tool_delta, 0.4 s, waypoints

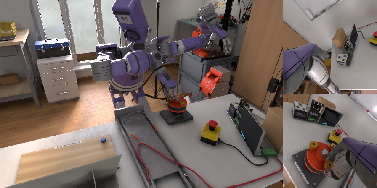R 147 556 930, 0 100 1, 71 1 -70, 19, tips 15 30 124, 24 63 125, 6 64 125, -10 40 60. L 427 353 1104, 0 100 0, -69 0 72, 96, tips 15 12 123, 21 -106 124, 4 -106 125, -13 -107 122. Base. Camera 688, -1 50 87, 100 1 0

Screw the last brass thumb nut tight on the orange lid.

R500500499499499601485t500504499i499498499m500498499r500500498 L500500500 B500500500
